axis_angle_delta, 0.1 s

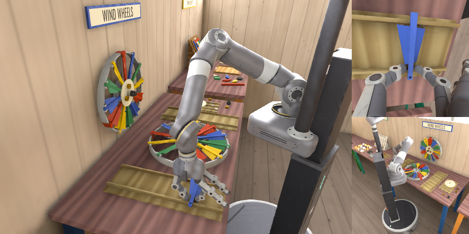R 140 527 843, -12 -7 -99, -87 -47 14, 20, tips 0 -22 176, 30 124 157, 0 21 178, -30 124 157. Base. Camera -291 1059 1520, 63 -63 -46, -70 -71 2

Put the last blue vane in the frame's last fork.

position: 0.0 0.0 0.0; gripper: 1.1; thumb: 0.0 0.5 0.0; index: 0.0 -0.1 0.1; middle: 0.0 -0.4 0.0; ring: 0.0 -0.1 0.1
base: 0.0 0.0 0.0
